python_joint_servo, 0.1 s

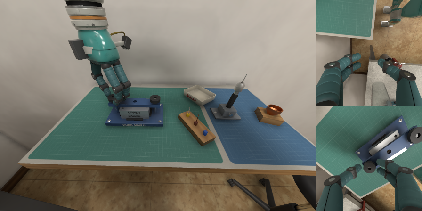R joints 91 9 -72 69 80 -88 -157, 433 124 75, -2 1 -100, -58 -81 1, 35, tips 0 -27 145, 12 25 146, -12 25 147. L joints 105 102 -109 137 -89 67 -126, 296 337 131, 0 0 -100, -100 -2 0, 38, tips 0 28 145, 12 -27 147, -12 -27 147. Torso joints 476. Base. Head 0 40. Camera 193 0 239, 76 0 -64, 0 -100 0
right.servo_j([1.587, 0.154, -1.260, 1.197, 1.397, -1.531, -2.749])
right.gripper.move(0.035)
right.move_thumb(0.000, -0.027, 0.145)
right.move_index(0.012, 0.025, 0.146)
right.move_middle(-0.012, 0.025, 0.147)
left.servo_j([1.839, 1.789, -1.904, 2.398, -1.556, 1.165, -2.201])
left.gripper.move(0.038)
left.move_thumb(0.000, 0.028, 0.145)
left.move_index(0.012, -0.027, 0.147)
left.move_middle(-0.012, -0.027, 0.147)
torso.move(0.476)
base.move(0.000, 0.000, 0.000)
head.move(-0.001, 0.701)

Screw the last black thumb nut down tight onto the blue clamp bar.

right.servo_j([1.587, 0.154, -1.259, 1.197, 1.396, -1.531, -2.743])
right.gripper.move(0.027)
right.move_thumb(0.000, -0.022, 0.145)
right.move_index(0.012, 0.020, 0.146)
right.move_middle(-0.012, 0.020, 0.146)
left.move_index(0.012, -0.027, 0.146)
